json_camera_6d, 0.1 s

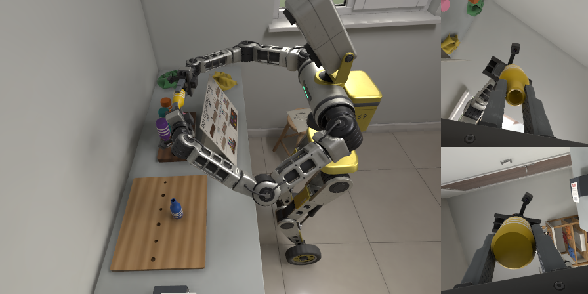R -157 -194 1003, -19 72 -66, 5 68 73, 43. L -155 -139 951, -21 -66 72, -39 -62 -68, 20. Base. Camera 1003, -5 -69 -73
{"right": {"position": [-0.157, -0.194, 1.003], "rotation": [-0.981, -0.107, 0.162, 0.046, 0.682, 0.730], "gripper": 0.043}, "left": {"position": [-0.155, -0.139, 0.951], "rotation": [-0.897, 0.423, 0.129, -0.391, -0.624, -0.677], "gripper": 0.020}, "base": [0.000, 0.000, 0.000]}

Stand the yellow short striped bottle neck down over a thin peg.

{"right": {"position": [-0.157, -0.194, 1.003], "rotation": [-0.981, -0.105, 0.164, 0.047, 0.688, 0.724], "gripper": 0.033}, "left": {"position": [-0.155, -0.139, 0.952], "rotation": [-0.897, 0.423, 0.128, -0.392, -0.626, -0.674], "gripper": 0.000}, "base": [0.000, 0.000, 0.000]}
